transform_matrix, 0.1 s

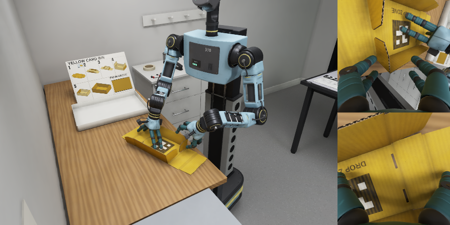R 480 -60 2, 29 -7 -95, -23 -97 0, 112, tips 19 -95 113, 19 94 113, -19 95 112, -19 -94 113. L 398 124 67, 2 -67 -74, 1 -74 67, 70, tips 19 43 131, 19 -43 131, -19 -43 131, -19 43 131. Base. Camera 1099 745 753, -60 -62 -50, -70 71 -4
right matrix: 0.927 -0.231 0.295 0.480 -0.222 -0.973 -0.066 -0.060 0.302 -0.004 -0.953 0.002; gripper: 0.112; thumb: 0.019 -0.095 0.113; index: 0.019 0.094 0.113; middle: -0.019 0.095 0.112; ring: -0.019 -0.094 0.113
left matrix: 1.000 0.014 0.018 0.398 0.022 -0.742 -0.670 0.124 0.004 0.671 -0.742 0.067; gripper: 0.070; thumb: 0.019 0.043 0.131; index: 0.019 -0.043 0.131; middle: -0.019 -0.043 0.131; ring: -0.019 0.043 0.131
base: 0.000 0.000 0.000

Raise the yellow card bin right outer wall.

right matrix: 0.927 -0.225 0.301 0.480 -0.213 -0.974 -0.071 -0.062 0.309 0.002 -0.951 -0.007; thumb: 0.019 -0.094 0.113; index: 0.019 0.095 0.112; middle: -0.019 0.089 0.117; ring: -0.019 -0.088 0.117
left matrix: 1.000 0.018 0.019 0.401 0.026 -0.742 -0.670 0.126 0.002 0.670 -0.742 0.067; gripper: 0.066; thumb: 0.019 0.039 0.131; index: 0.019 -0.038 0.131; middle: -0.019 -0.038 0.131; ring: -0.019 0.038 0.131
